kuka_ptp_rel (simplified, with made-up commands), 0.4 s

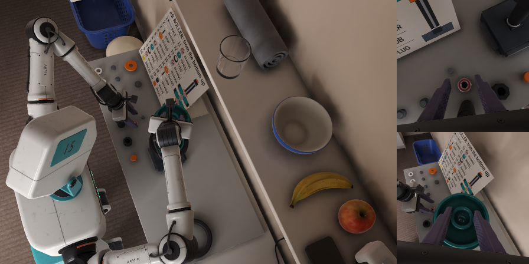R joints 123 14 -89 89 -70 63 20, 460 125 395, 31 53 -79, 87 -50 0, 48. L joints -26 123 -3 137 -117 31 57, 376 307 68, 35 -11 -93, -31 -95 0, 53. Torso joints 348. Base. Camera 186 -373 1586, 26 32 -91, 92 -38 13

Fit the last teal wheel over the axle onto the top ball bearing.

R: PTP_REL {A1 -1.20, A2 0.47, A3 -1.21, A4 2.31, A5 -1.82, A6 -2.01, A7 1.39}
R: GRIP(37.9)
